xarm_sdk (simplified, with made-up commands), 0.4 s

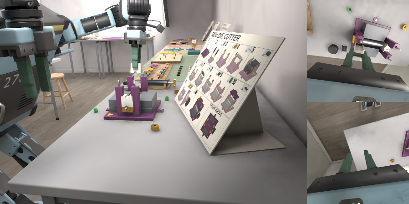R 370 -284 187, 0 -1 -100, 1 100 -1, 37. L 469 150 158, -7 -10 -99, 0 -99 10, 26. Base. Camera 689 -704 311, -18 93 -33, 98 17 -4
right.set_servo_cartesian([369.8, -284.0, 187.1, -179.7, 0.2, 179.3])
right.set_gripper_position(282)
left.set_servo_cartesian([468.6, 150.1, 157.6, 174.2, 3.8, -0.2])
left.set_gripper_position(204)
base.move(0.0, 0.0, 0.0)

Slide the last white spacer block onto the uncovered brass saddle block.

right.set_servo_cartesian([369.6, -283.9, 186.9, -179.7, 0.2, 179.3])
left.set_servo_cartesian([468.6, 150.4, 143.7, 172.8, 4.5, -0.3])
left.set_gripper_position(119)
